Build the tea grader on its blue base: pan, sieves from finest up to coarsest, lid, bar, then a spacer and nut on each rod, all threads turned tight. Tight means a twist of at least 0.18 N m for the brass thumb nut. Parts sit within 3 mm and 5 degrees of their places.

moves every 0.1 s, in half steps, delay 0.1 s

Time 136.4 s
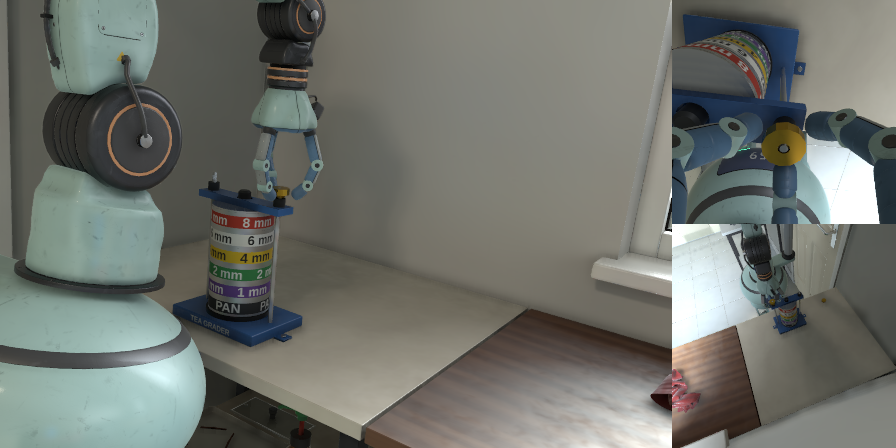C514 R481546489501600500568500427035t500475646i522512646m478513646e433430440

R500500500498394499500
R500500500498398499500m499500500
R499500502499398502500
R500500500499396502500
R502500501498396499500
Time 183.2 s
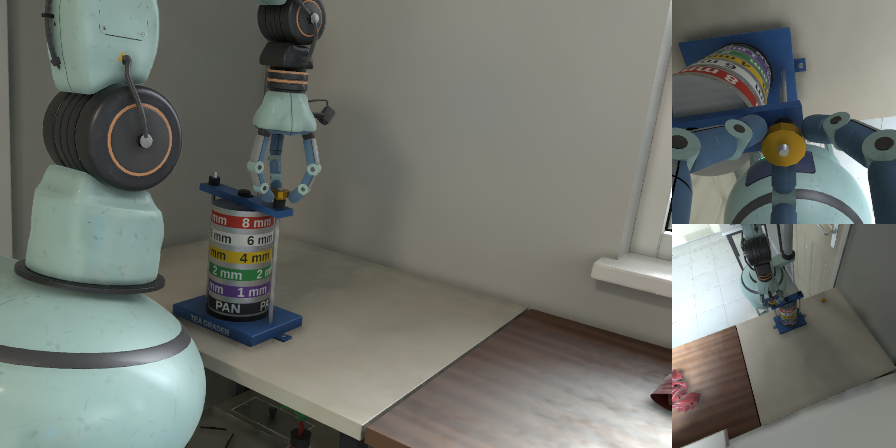C514 R481547489500600500536500407026t500479647i518511647m482510647e433430440

R500500500500396500500t500503499i495497498m505497498
R500500500500392500500t500509496i488492494m511494494
R500500500498390499500t500515494i482489490m517491490
R500500500498388499500t500515493i482489489m517491490
R500500500500390500500
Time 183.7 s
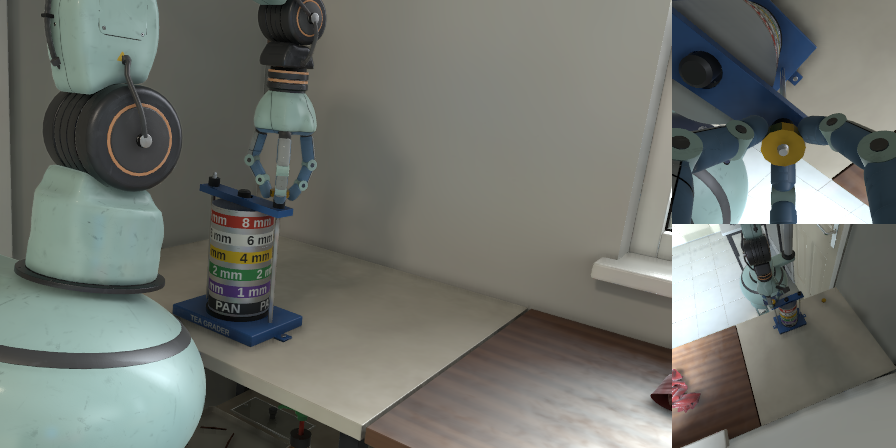C514 R481547490500600500598500479023t500480646i516510647m483509646e433430440

R501498498500390500500i483490490
R501498498500390500500t500513494m517491490
R500500500498390499500
R501498498498388499500
R501498498500390500500
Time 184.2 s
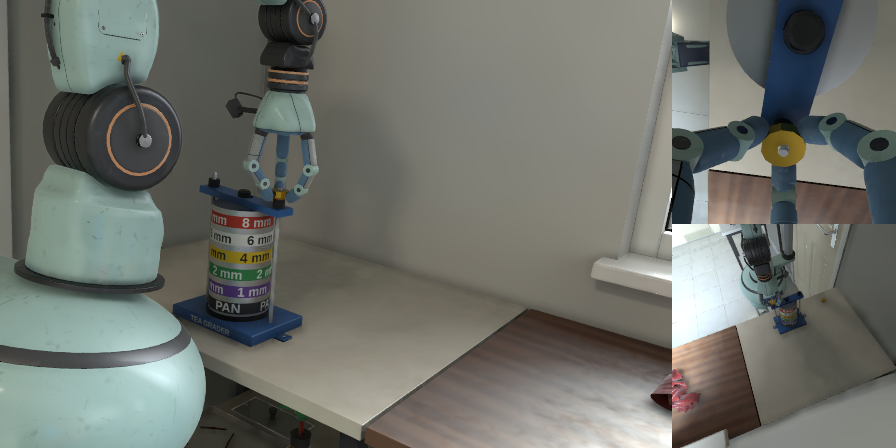C514 R481547490500600500568500573023t500480646i517509646m483510646e433430440

R501498498500390500500
R501498498500390500500
R500498500498390499500
R500498500500388497500
R500498500501388498500
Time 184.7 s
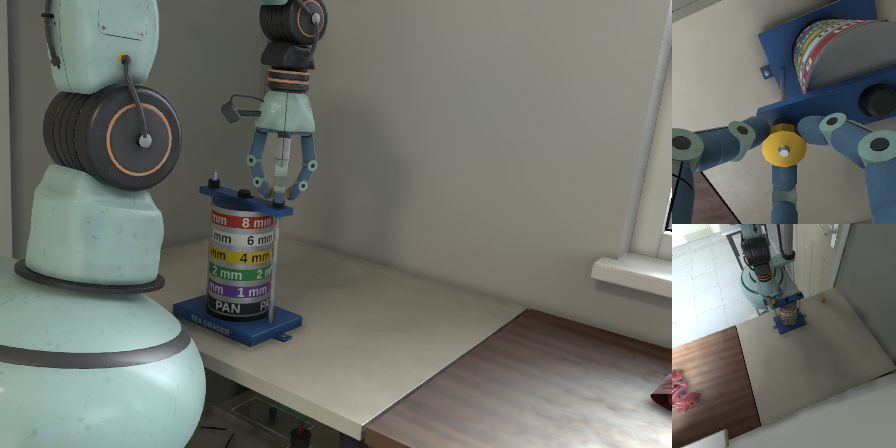C514 R481547489500600500471500596023t500480646i517509646m483510646e433430440

R500498500500392500500
R502498501498390499500
R502498501498390499500
R500498500500388500500
R500498500500388500500
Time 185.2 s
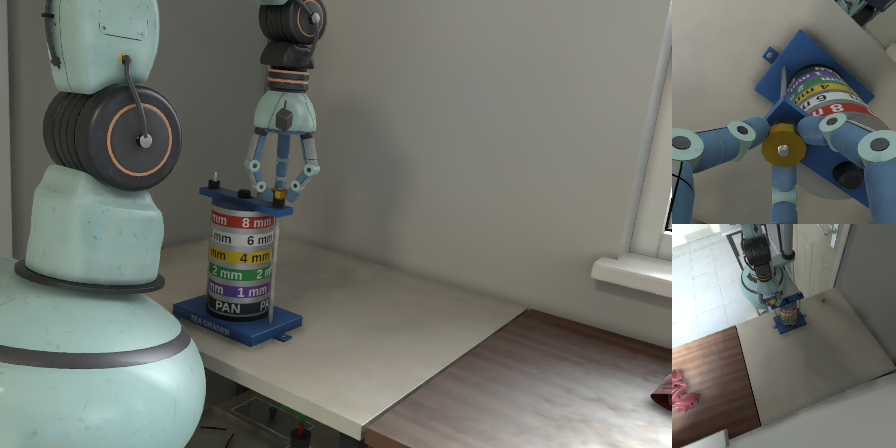C514 R481547489500600500403500525023t500480646i516509646m483510646e434430441

R500498500501390498500
R500498500501398498500
R500498500498436499500m516489490
hold
R500500500500496500500t500511495i485492492m514491492
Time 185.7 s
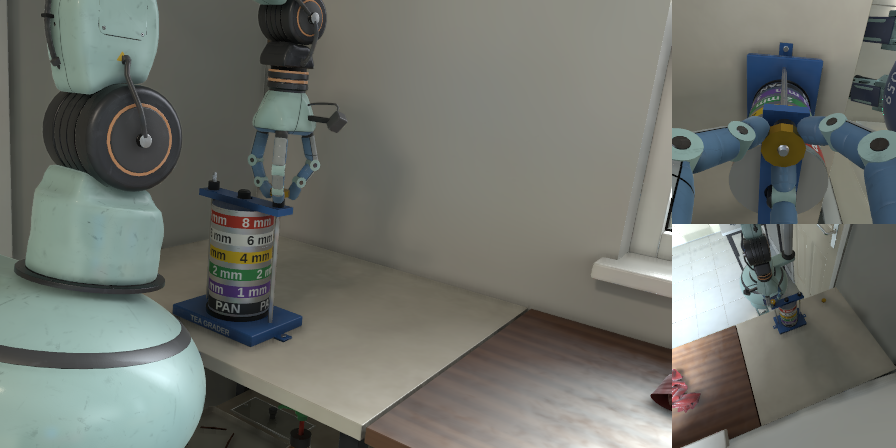C514 R481547489500600499415500448023t500480646i516509646m483509646e434430440

Rt500509496i488494494m512493494
hold
R500498500t500507497i491495496m509495496
Rt500502499i497498499m503498499
R500496500t500499500i501500500m499500500
Rt500497500i503501500m498501500
Rt500496500i504502500m496502500
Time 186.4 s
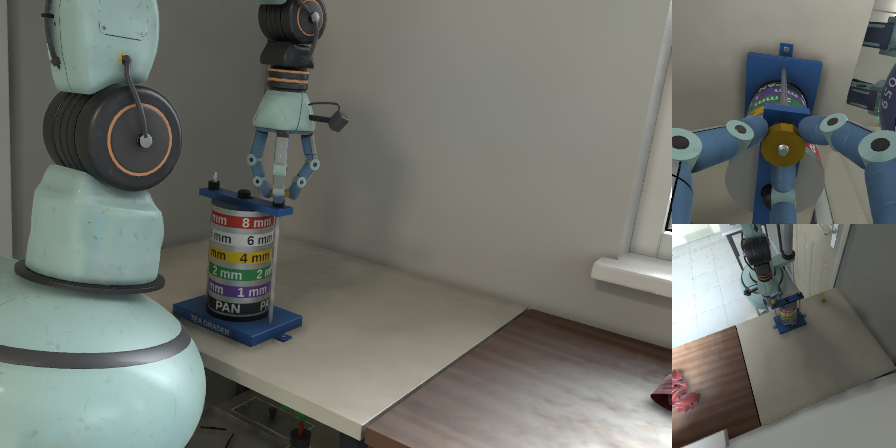C514 R481546489500600500415500447027t500478646i518511647m481510647e433430440

R500498500t500489500i510506499m490506499
R500494500t500492500m492505500
R500478500i506503500
R497460500500498500500
R483446507500494500500
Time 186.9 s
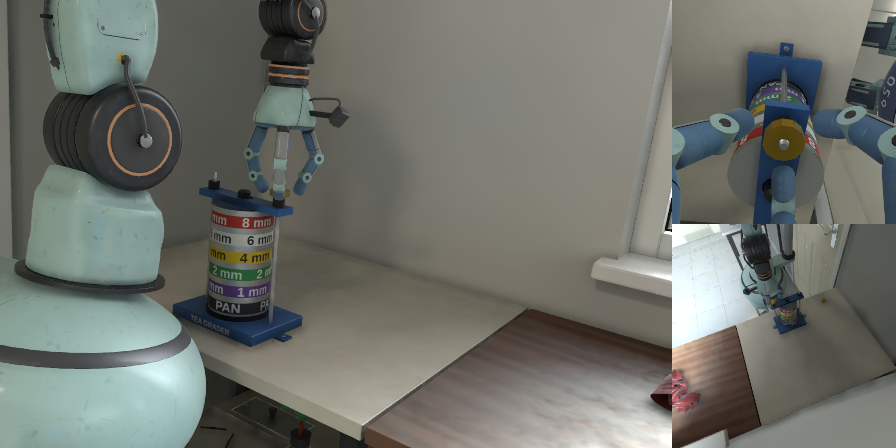C514 R481543489500600500415500447047t500469646i527516646m473515647e431430437

R466442517500492500500
R440458533500486500500
R417480544502482501500
R405498550500482503500
R402510551500482503500
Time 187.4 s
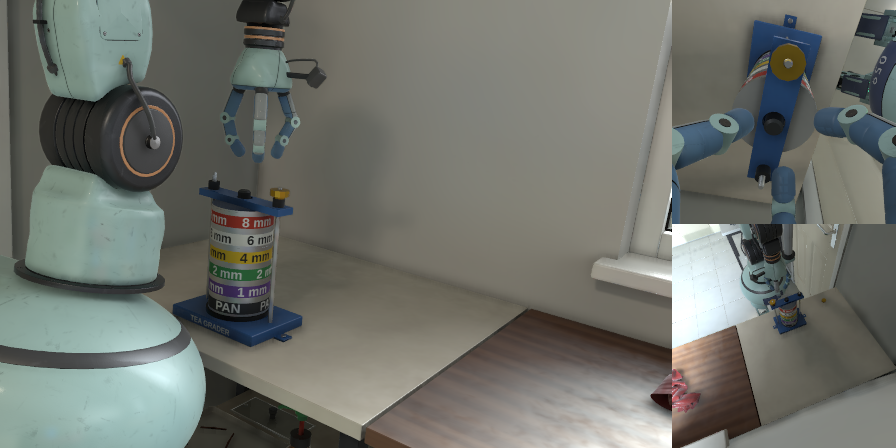C514 R466532497501600500422501438047t500469646i527516647m472515647e433431427

R405522550500480503500
R405530550500480503500
R406536549500482503500
R409542548500482503500
R413550546500482503500
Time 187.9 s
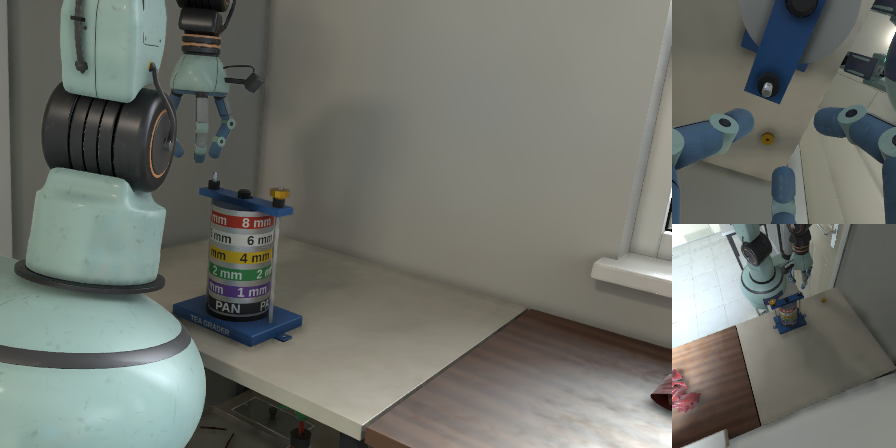C514 R441539510501600499434500425047t500469646i527516647m472515647e444431439

R414558544502480501500
R421562542502480501500
R423570539502482504500
R430578536502482504500
R437584534502480501500
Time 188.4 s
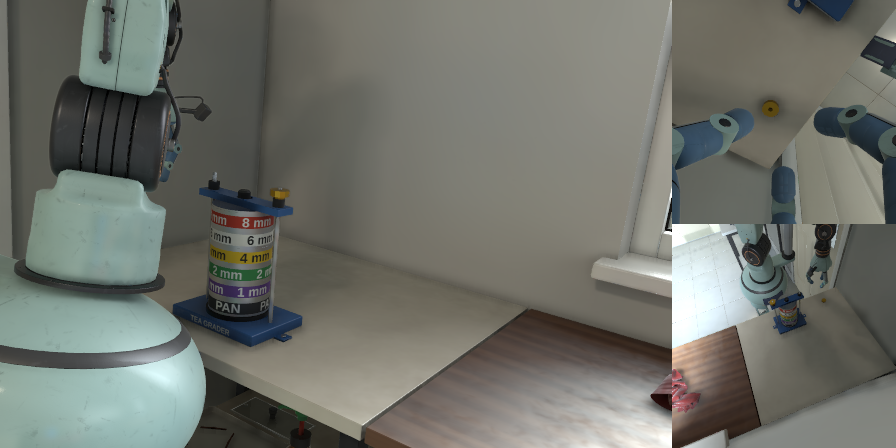C514 R419555521501600500448500414047t500469646i527516647m472515647e440434464

R445592529502480501500
R455598522502482501500
R468602517500484503500
R480600510500486503500
R491580506502492501500
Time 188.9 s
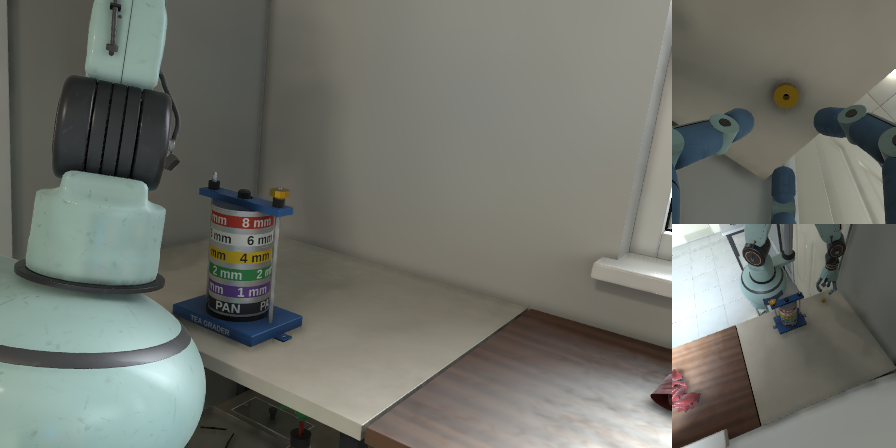C514 R407580528500600499464500407047t500469646i527516647m472516647e429446489

R497558500
R501532498
R501510498
hold
hold
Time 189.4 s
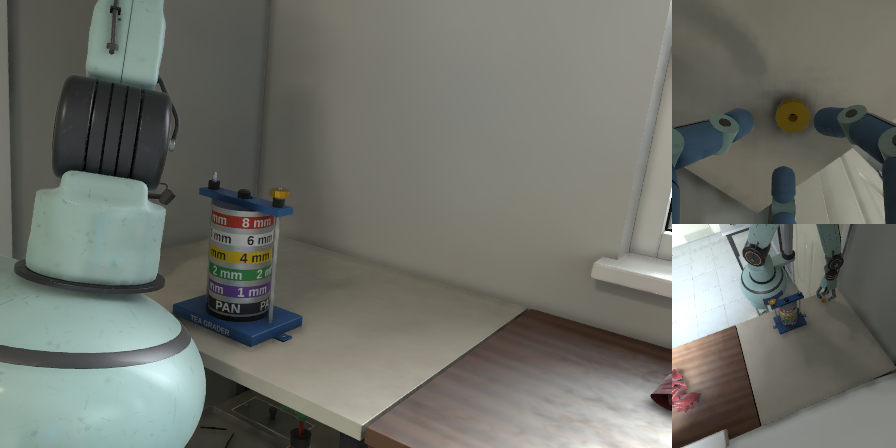C514 R407591528500600500466500406047t500469646i527516647m472516647e427450495

R502510494500498500500
R504520488
R503532490
R500540497
R500536500
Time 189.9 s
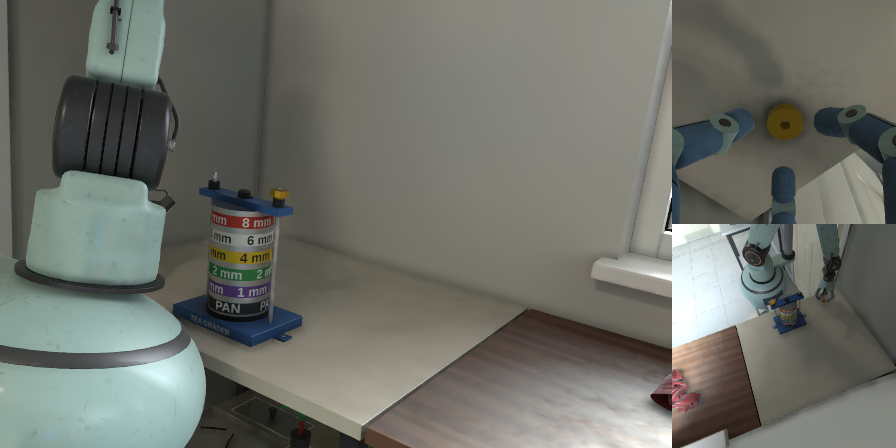C514 R407596526500600500467500406047t500469646i527516647m472516647e426454499

R500524500
hold
R500504500
hold
hold
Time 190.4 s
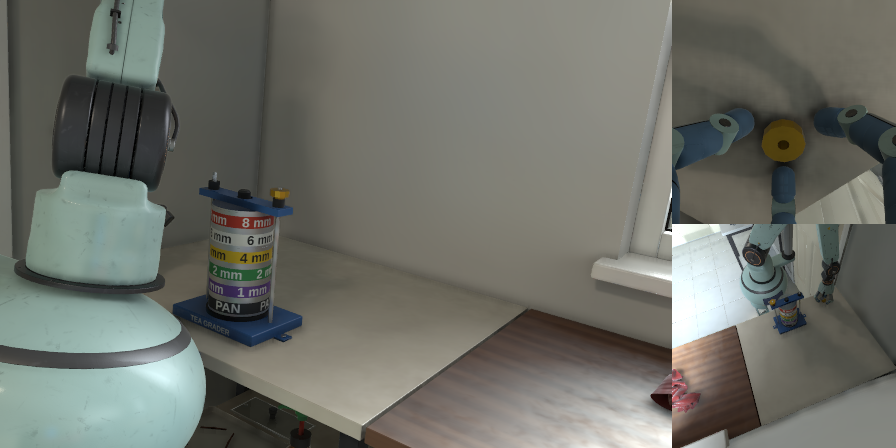C514 R407601526500600500467500406047t500469646i527516647m472516647e425456502

Rt500504500i496498500m505498500
hold
Rt500504500i496498500m505498500
Rt500504500i496498500m505497500
Rt500504500i496498500m504497500
Rt500504500i496498500m504497500
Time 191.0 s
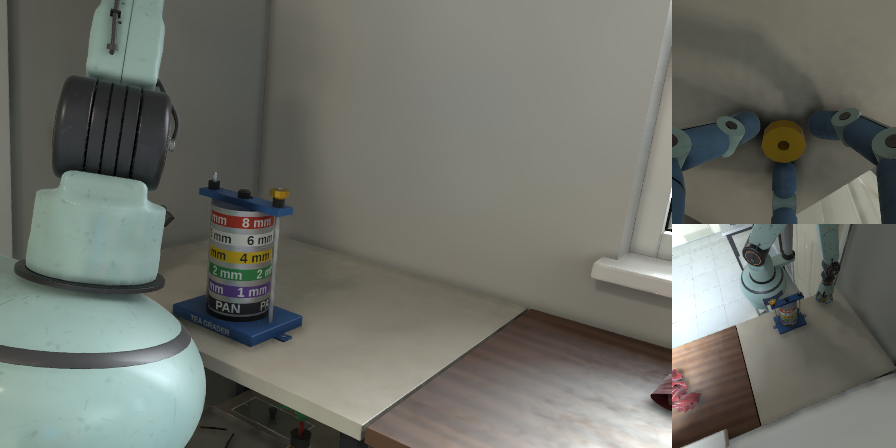C514 R407601526500600500467500406035t500474646i523513647m479513647e425456502

Rt500504500i496498500m505497500
Rt500504500i496498500m505497500
Rt500504500i496497500m505497500
Rt500501500i499499500m502499499
Rt500505498i493496497m508496496
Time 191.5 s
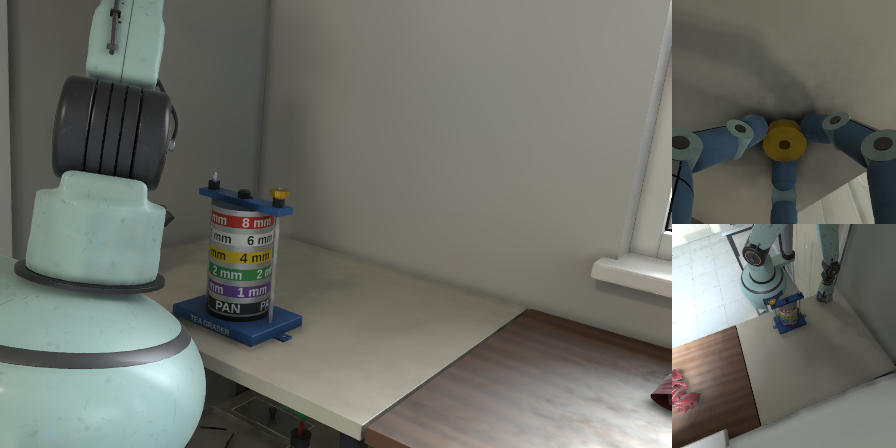C514 R407600526500600500467500406026t500479647i519511647m483510648e425456502

Rt500510495i487493493m514492492
R502498501t500513494i483491491m517490490
R500492500i484491491
R500484500
R500468500
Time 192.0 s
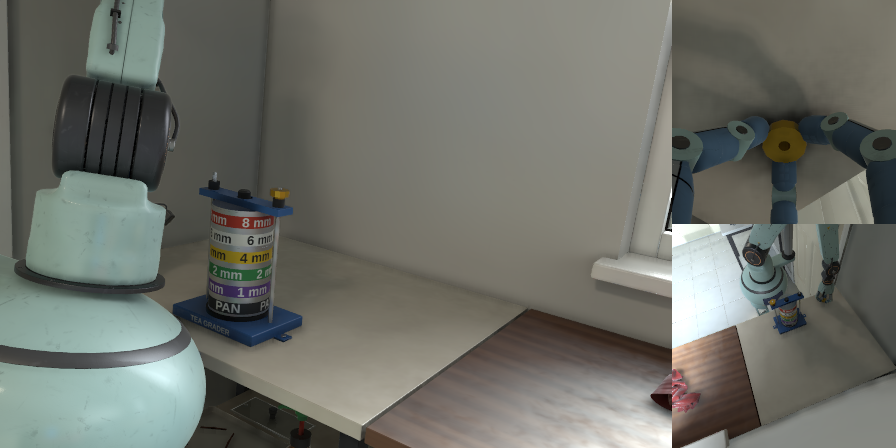C514 R407599526500600500466500406023t500480646i517510646m484509646e425455500

R500458500
R500470500
hold
hold
hold
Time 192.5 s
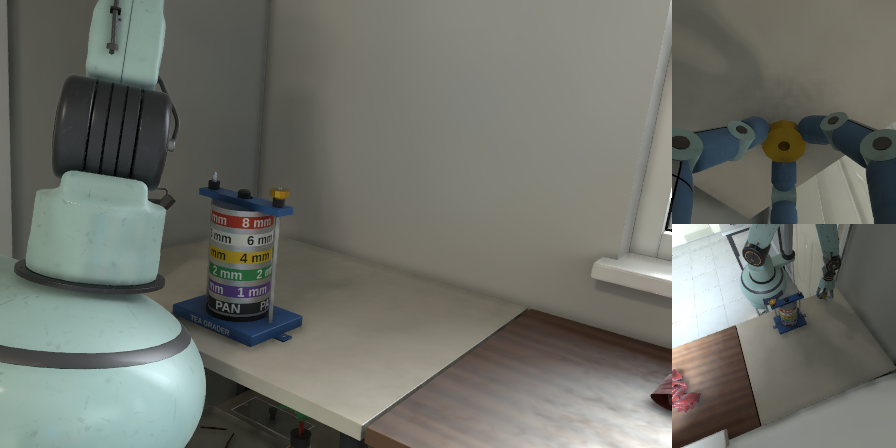C514 R407593526500600500467500406023t500480646i517509646m484509646e427451496

R503478500
R508452496
R521428491
R536414487i484493492m516490491
R549406483
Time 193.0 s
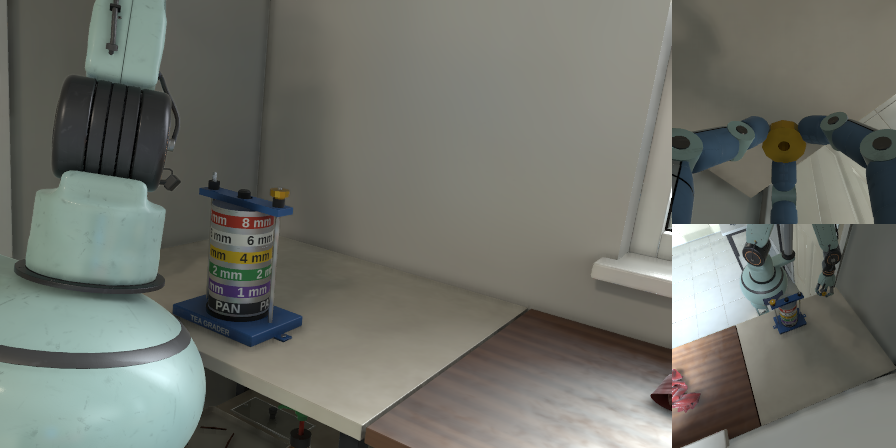C514 R412579525500600501467500406023t500480646i517510646m484509646e433442483

R557408479
R562410478
R563412476
R567412474
R570414474
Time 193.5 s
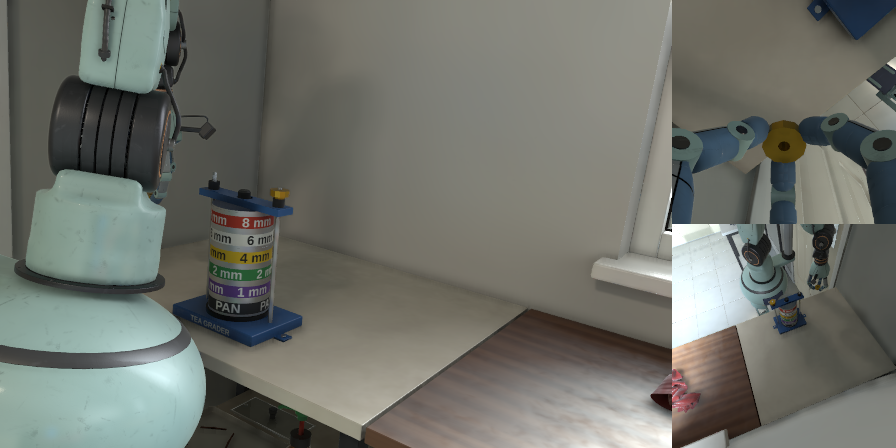C514 R428554519499600501467500406023t500480646i517510646m483509646e443432456

R572418475
R575420475
R576428473
R572440475
R558470480498502496500
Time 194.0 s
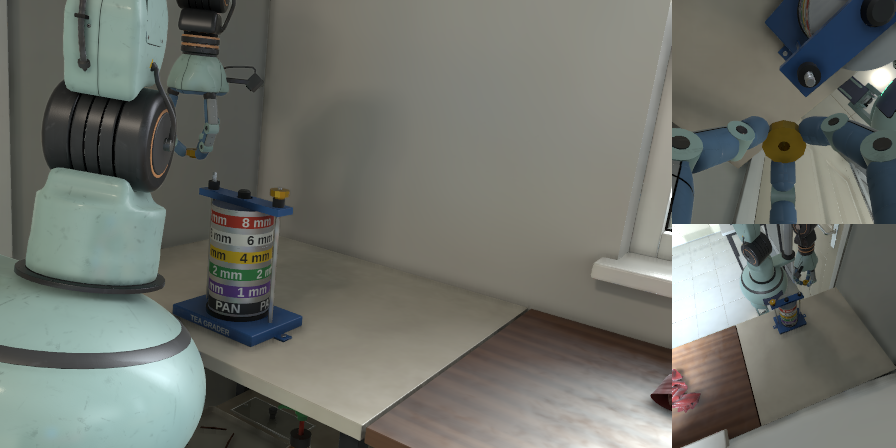C514 R447534511499600501467500406023t500480646i517510646m483509646e441430435

R538498488i485491492m517492491
R520506497
hold
hold
hold
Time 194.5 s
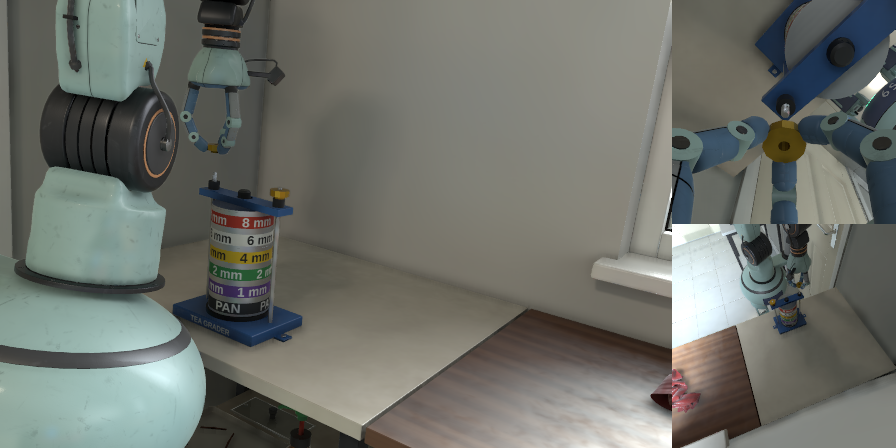C514 R453534510500600500466500406023t500480646i517509646m484510646e440430434

R500512500
R500526500
R500532500
R500530497i485493492m516490491
R501522498
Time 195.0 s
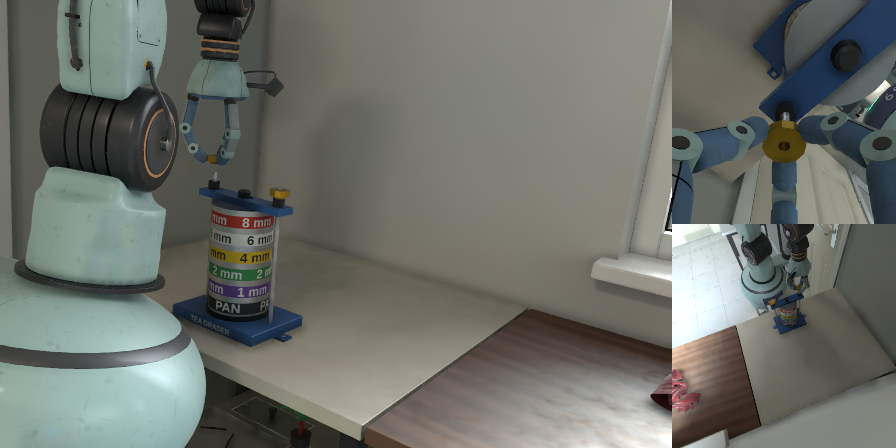C514 R452540510500600500466500406023t500480646i517509646m484509646e441430437

R500514500
R499510502
R500510500500498500500
R500506500
hold
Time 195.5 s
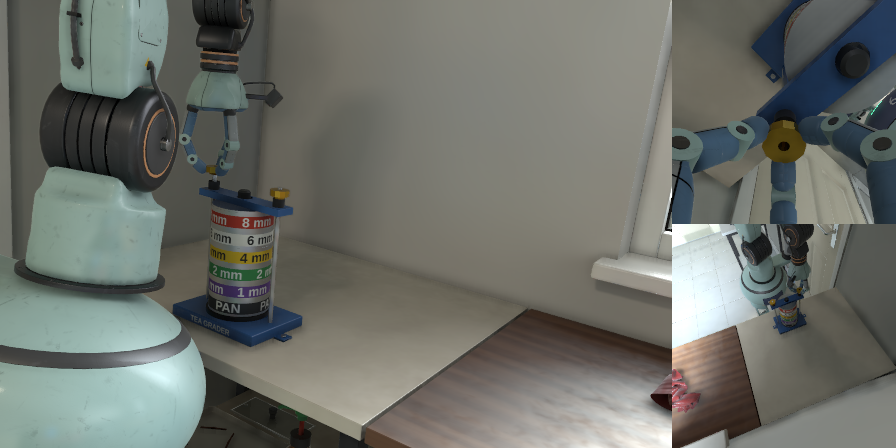C514 R452543510500600500467500406023t500480646i517510646m484509646e441430439

hold
R500508500
R500514500500502500500
R500510500500506500500
R500504500500518500500
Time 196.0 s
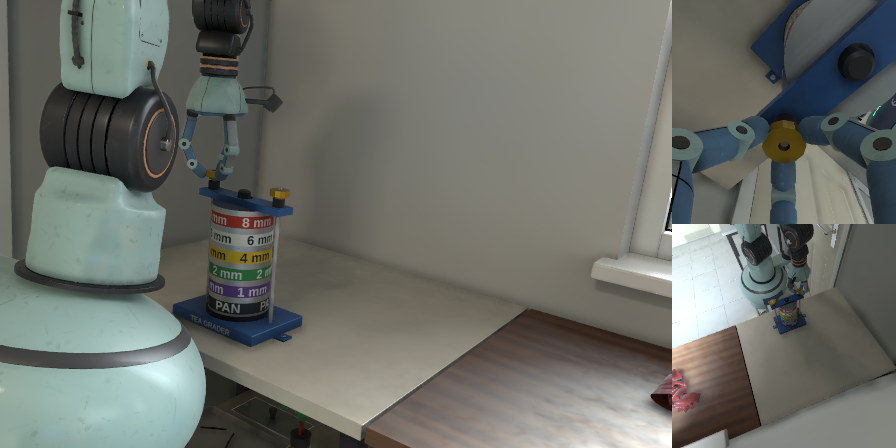C514 R452545510500600500465500406023t500480646i517510646m484509646e441430441

R498502499502554501500
R500502500502590501500
R500502500500608500500
R500502500499614502500
R500502500499612502500
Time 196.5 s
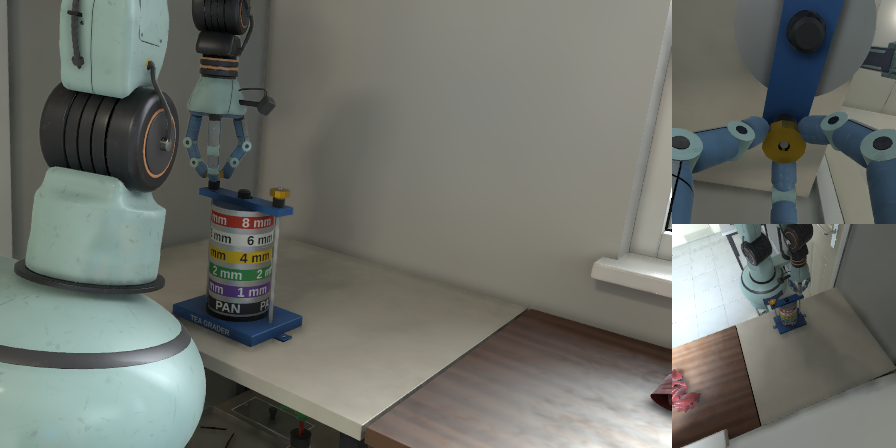C514 R453545510500600500409500459023t500480646i517509646m484509646e441430441

R500502500500612500500
R500502500500612500500
R500502500502612501500
R500502500502612501500
R500500500499610502500
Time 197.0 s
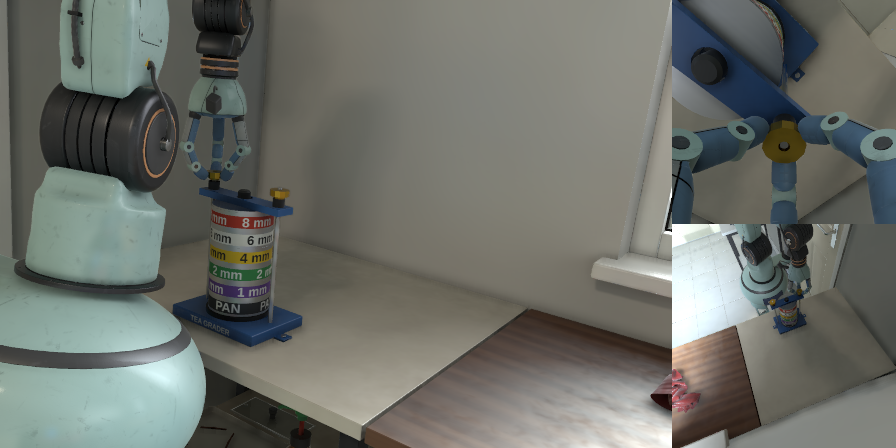C514 R453545510501600500419500558023t500480646i517509646m484509646e441430441

R500502500499612502500i484494493m515490492
R500502500502612501500
R498500499502610501500
R500502500502612501500
R500502500500610500500
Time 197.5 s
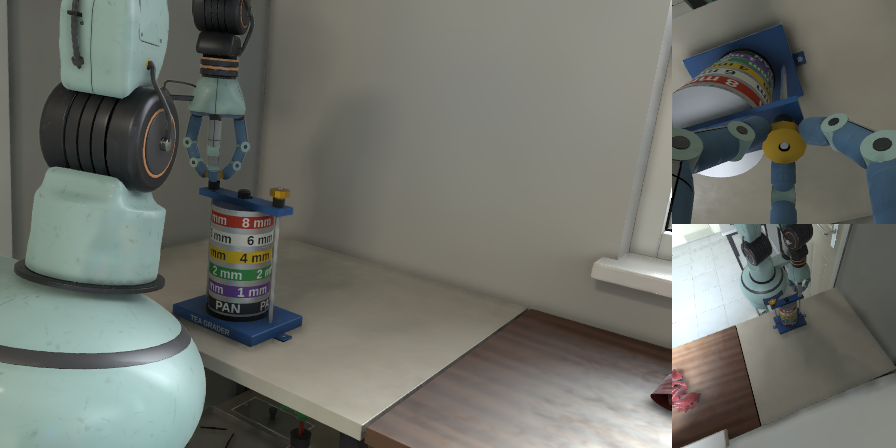C514 R453545509500600500509500600023t500480646i517510646m483509646e441430441

R500500500499612502500
R500502500500610503500
R500502500502612501500
R500502500502614501500
R500502500500612500500
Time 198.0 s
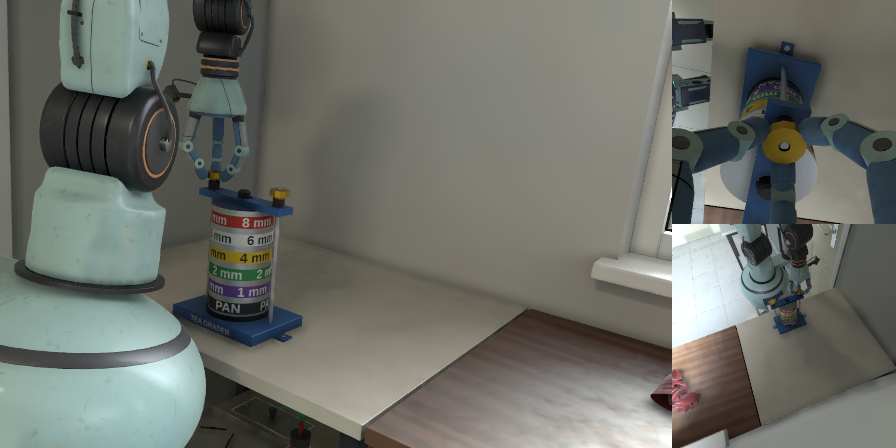C514 R453545509500600500591500542023t500480646i517511646m483509646e441430441

R498500499500612500500
R498502499502610501500i485492492m517491491
R500502500502610501500
R500500500500610500500
R500502500500610500500
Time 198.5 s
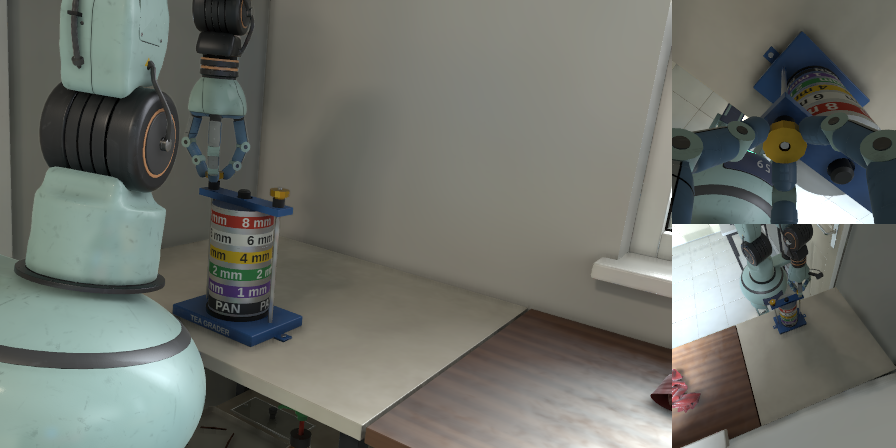C514 R452545509500600500582500443023t500480646i517510646m484510646e441430441

R500502500500612500500
R498500499502612501500
R498502499502604501500
R500502500500564500500
R500500500500524500500
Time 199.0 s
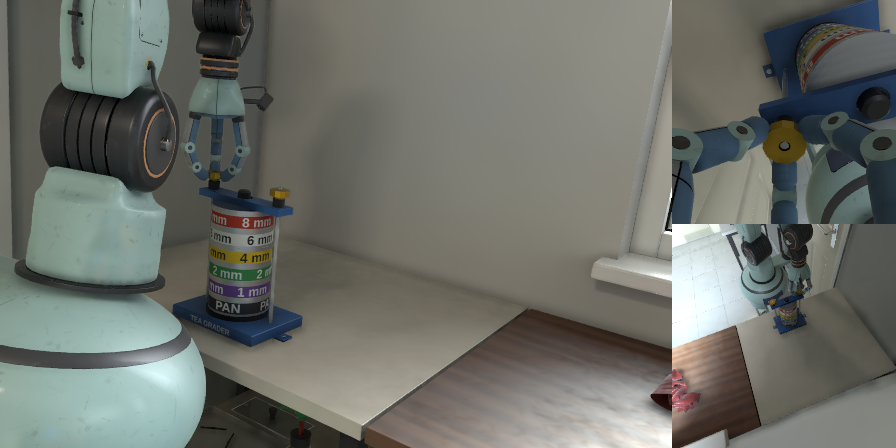C514 R452545510500600500505500400023t500480646i518510646m484510646e441430441

R498500499500504500500
hold
Rt500509496i488495495m512492494
R500502500500496500500t500503499i496498499m504497499
R500502500500494500500t500499500i501501500m499501500
R500502500500492500500t500497500i503502500m497502500
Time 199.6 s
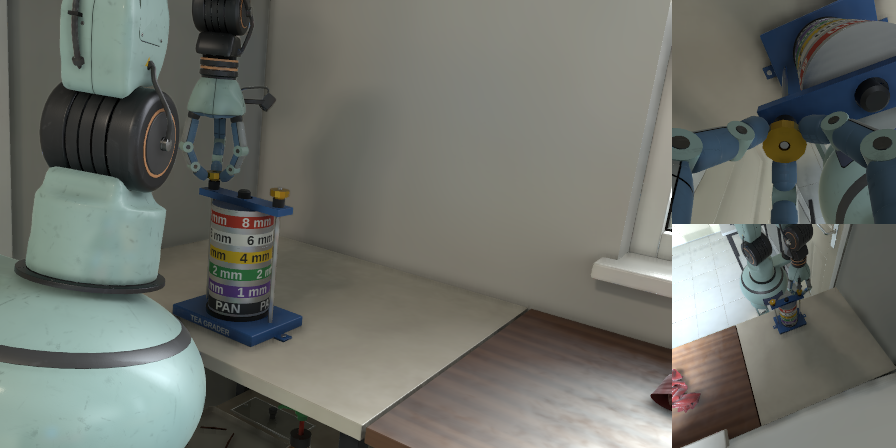C514 R452545509500600500506500400024t500479646i518510646m484510647e441430441

R500502500500486500500t500496500i504502500m496502500
R500502500500450500500m497502500
R500500500498410499500m497502500
R500500500498392499500i501501500m497502500
R500500500500388500500t500499500m498501500
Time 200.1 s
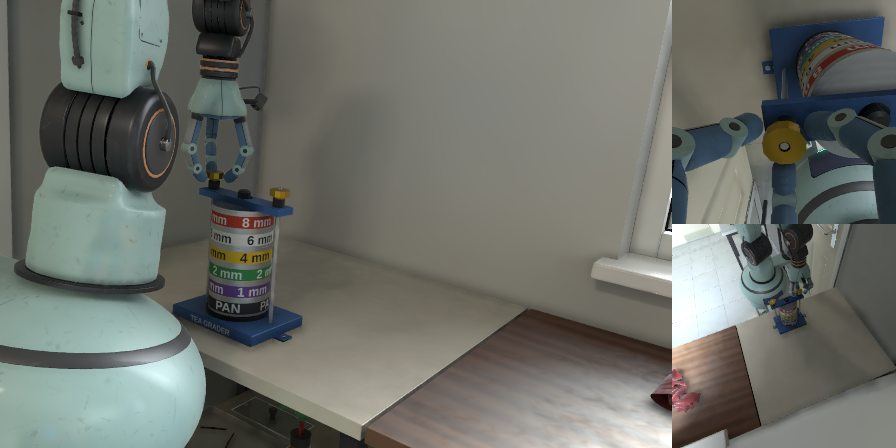C514 R452545509500600500552500414034t500475646i522512647m479512647e441430441

R500500500500390500500
R500500500500388500500
R500500500500388500500
R500500500500390500500
R500500500501388498500
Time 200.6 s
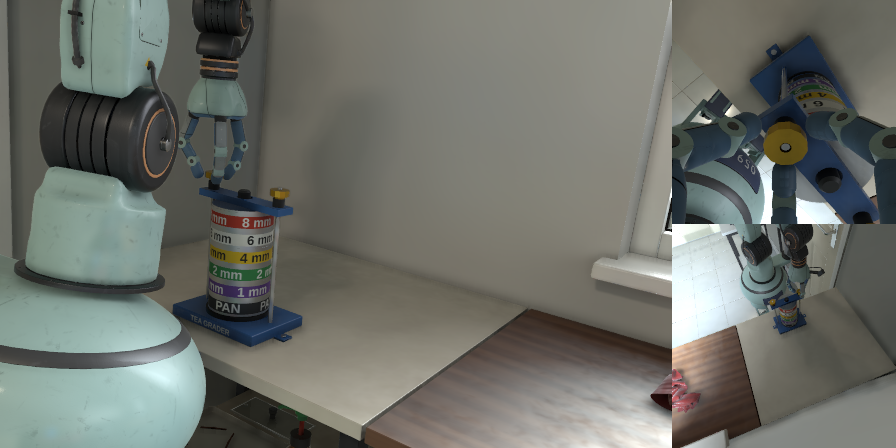C514 R452545509500600500600500501036t500474646i523513647m478513647e441430441

R500500500501388498500
R500500500498388499500
R500500500498388499500
R500500500500388500500
R500500500500388500500
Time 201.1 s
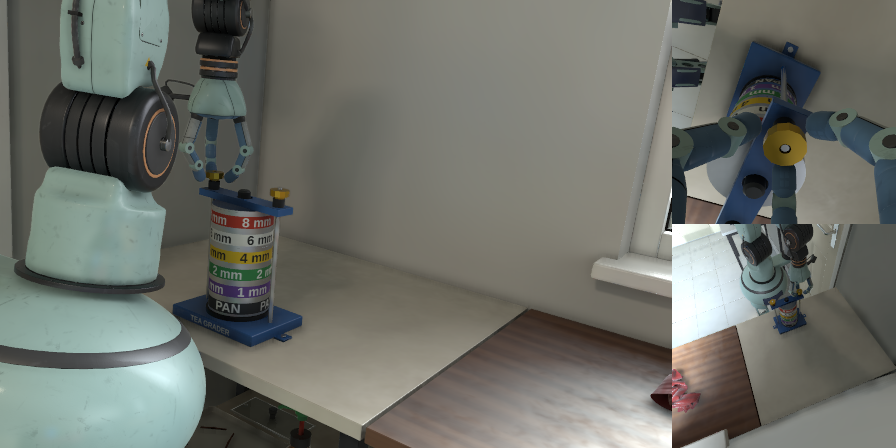C514 R452545509500600500549500587036t500474646i523513647m478513647e441430441

R500502500498388499500
R500502500498390499500
R502500501500390500500
R500500500500388500500
R500500500501390498500
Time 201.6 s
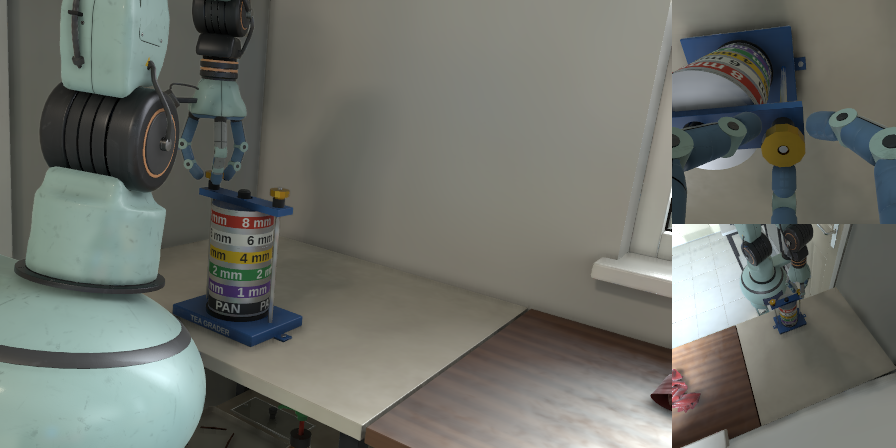C514 R453546509500600500449500586036t500474646i523513647m478513647e441430441

R500500500500390497500
R500500500498388499500
R500500500500388500500
R500502500500390500500
R500502500498390499500
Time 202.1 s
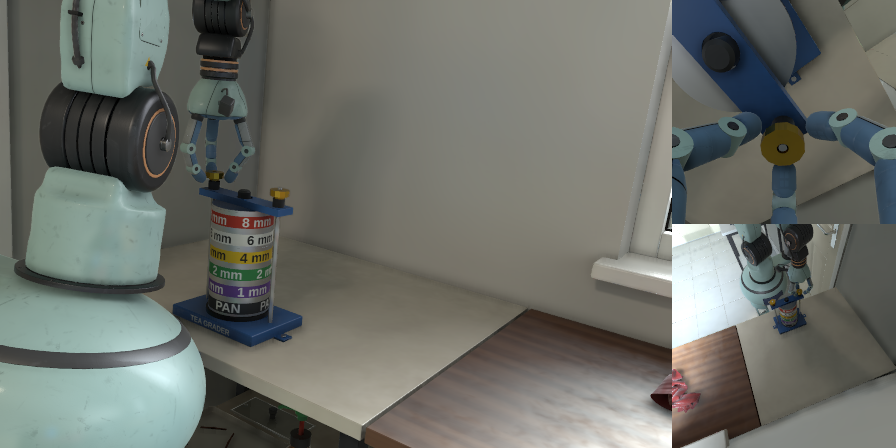C514 R452546509500600500400500499036t500474646i523513647m478513647e441430441

R500500500500390497500
R500500500501388498500
R501500498500388500500
R500500500500394500500
R500500500500436500500
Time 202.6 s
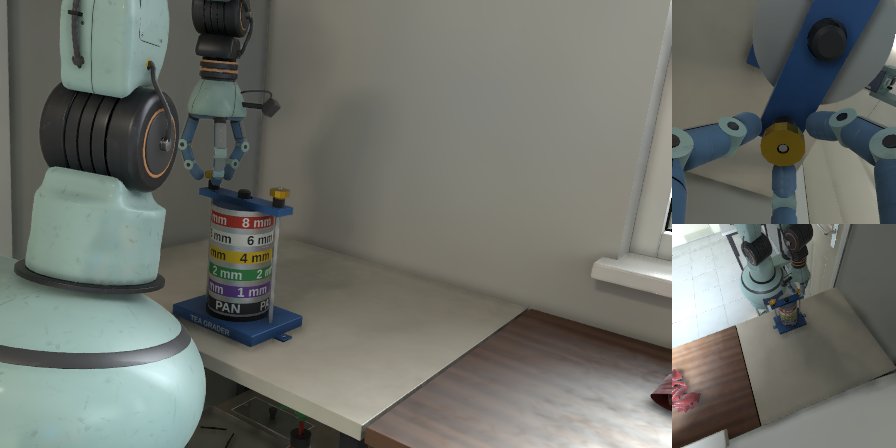C514 R453546509500600500450500414036t500474646i523513647m478513647e441430441

R500500500500478500500
hold
R500500500500500500500
Rt500504500i496498500m504497500
R502500501500504500500
R502500501500506500500t500504500i496498500m504497500
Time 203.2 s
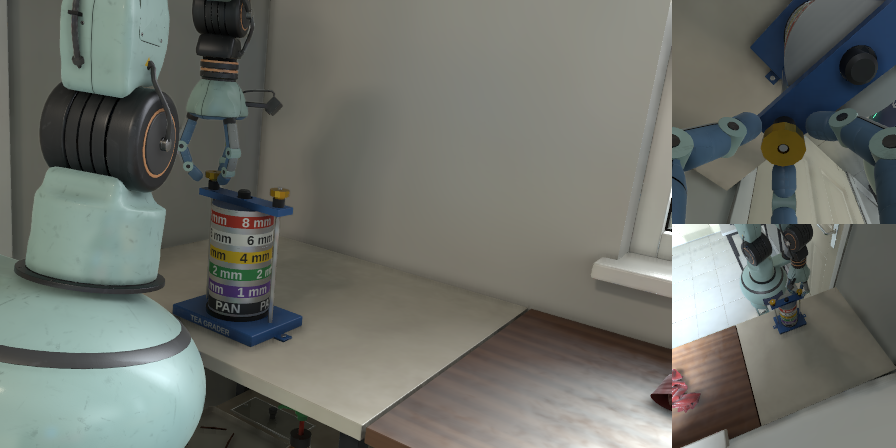C514 R453546509500600500467500406032t500476646i521512647m479512647e441430441

R500500500500506500500t500504500i496498500m505498500
R500500500500514500500t500504500i496498500m501500500
R500500500500548500500t500499500i499500500m502499499
R500500500500584500500t500504498i493497497m507495496
R500502500500600500500t500509496i488494494m513491493
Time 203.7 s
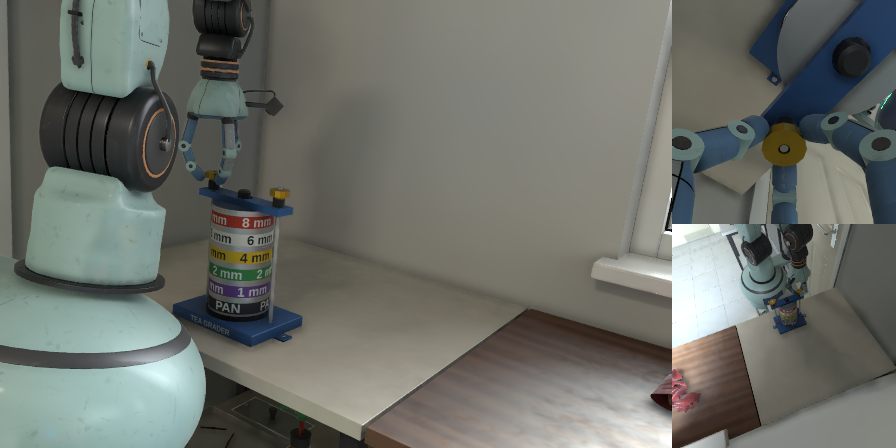C514 R453546509500600500443500418026t500479647i518510647m482511647e441430441

R500500500500604500500t500513495i483491491m517489491
R500500500502604501500
R501500498502604501500
R501500498499604502500t500511495
R500500500499604502500
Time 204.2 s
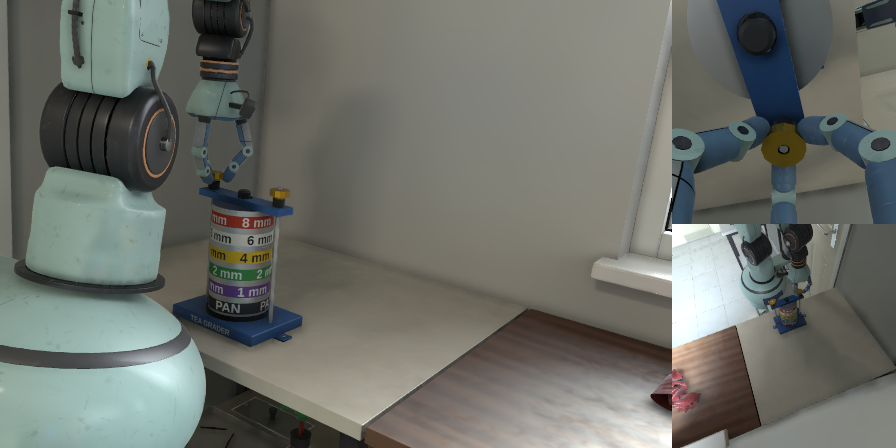C514 R453546509500600500400500501023t500481646i516510646m482510646e441430441

R500500500500606500500
R500500500500604500500
R500500500502602501500
R501500498502606501500
R501500498500604500500
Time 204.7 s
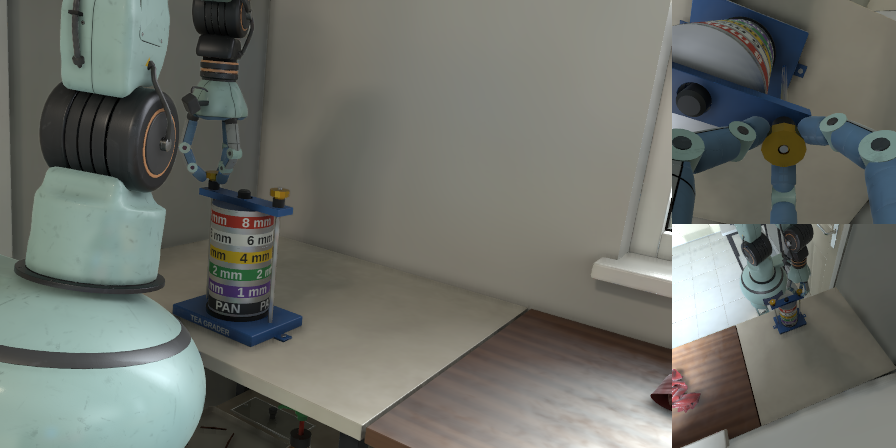C514 R453546510500600500445500584023t500481646i517510646m483510646e441430441

R500500500499604502500
R500500500502604501500
R500500500502604501500
R500500500500604500500
R500500500500606500500
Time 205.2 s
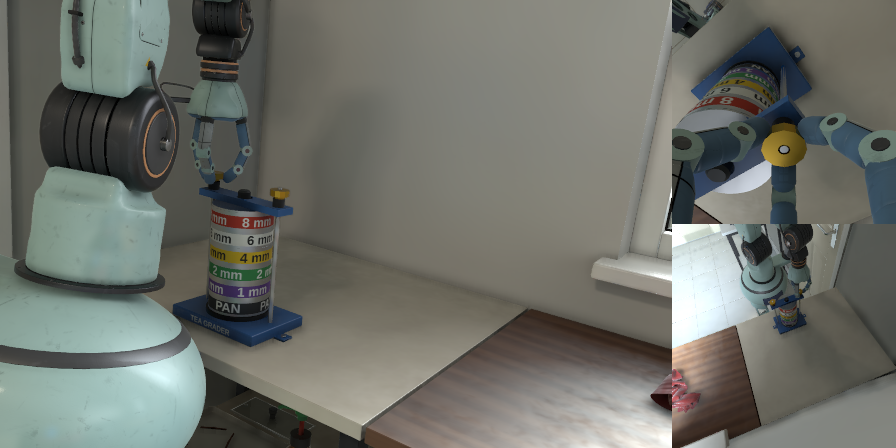C514 R453546509500600500547500588023t500481646i517510646m483510646e441430442

R500500500502604501500
R500500500502604501500
R500500500502606501500
R500500500500602500500
R500500500500604500500
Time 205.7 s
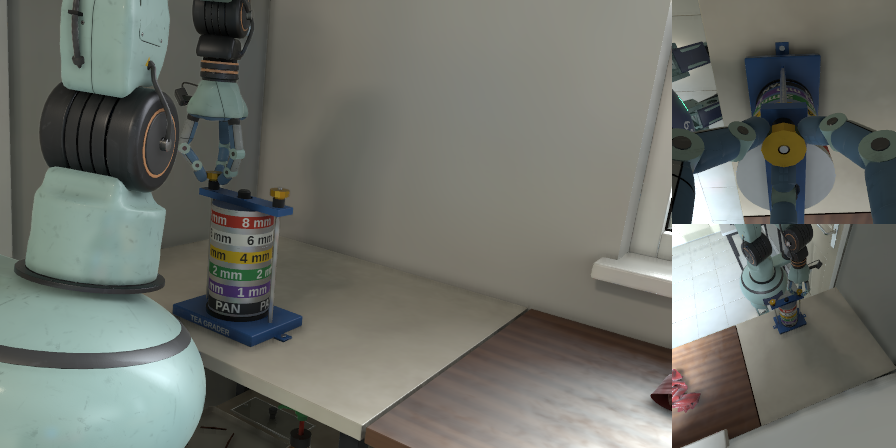C514 R453546509500600500598500520023t500481646i517510646m483510646e441430442

R500500500502604501500
R500500500502606501500
R500500500500606500500
R500500500500604500500
R500500500502604501500
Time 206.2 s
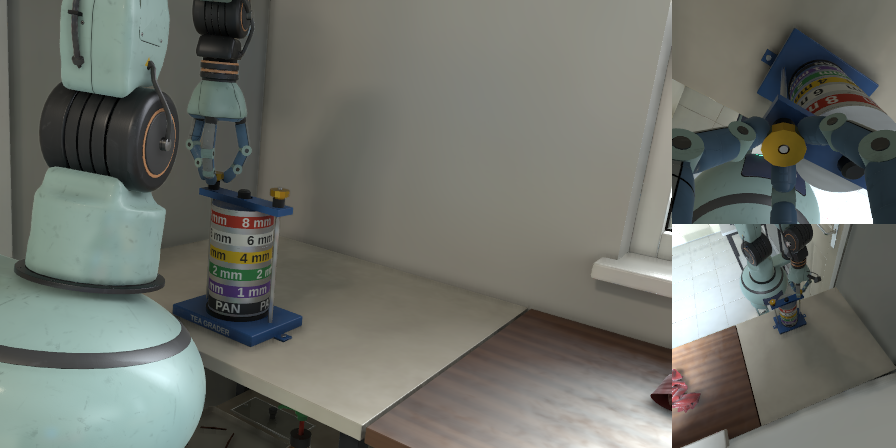C514 R453546509500600500571500430023t500481646i517510646m483510646e441430442

R500500500502604501500
R502500501500596500500
R502500501500560500500
R500500500500520500500i485491492m516491492
R500500500500504500500
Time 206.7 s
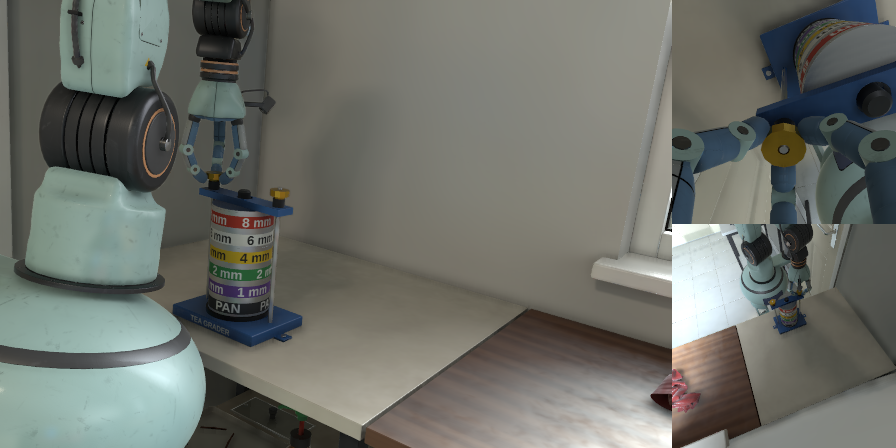C514 R453546509500600500503500400023t500481646i516510646m483510646e441430441

Rt500510495i488492493m514492493
Rt500508497i490493495m511494495
Rt500506497i492495496m508495496
R502500501500496500500t500502499i497498499m503498499
R502500501500494500500t500499500i501501500m499500500
R500500500500492500500t500497500i503502500m498501500
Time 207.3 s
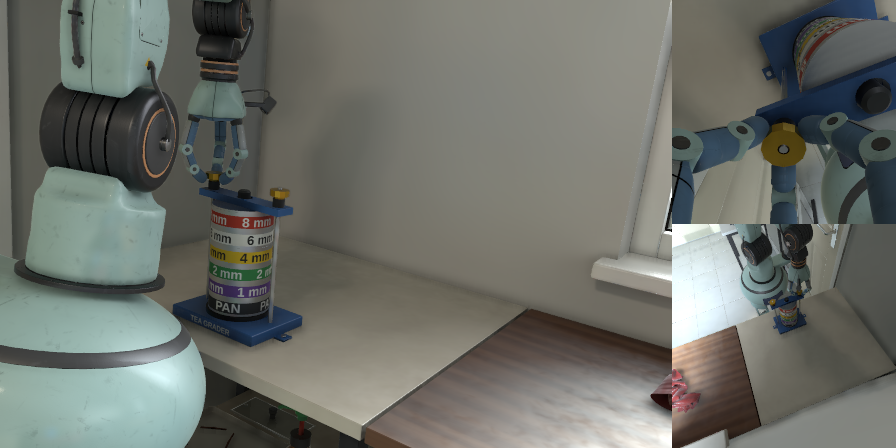C514 R453546509500600500505500400026t500479646i517510647m481510647e441430442

R500500500500486500500t500495500i504502500m497502500
R500500500500452500500
R500500500500416500500t500498500i503501500m497502500
R500500500498400499500i502501500
R500500500498398499500t500499500
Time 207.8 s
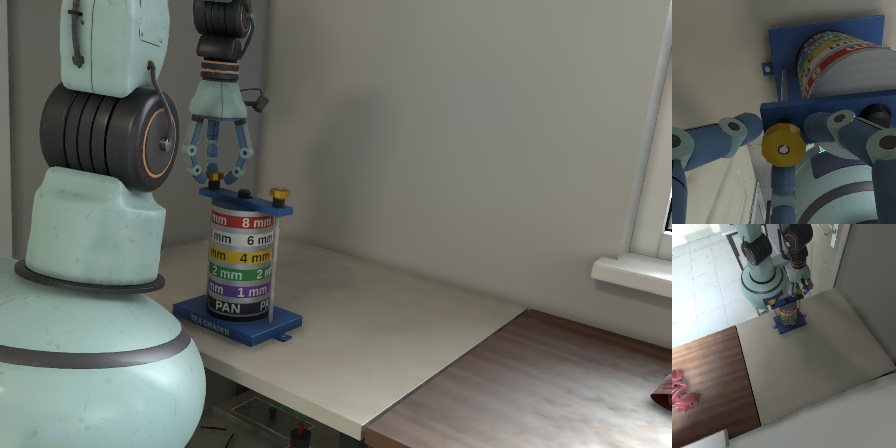C514 R453546509500600500547500412034t500475646i522512647m478512647e441430442

R500500500500394500500
R500500500500394500500
R500500500500396500500
R500500500500396500500
R500500500500396500500
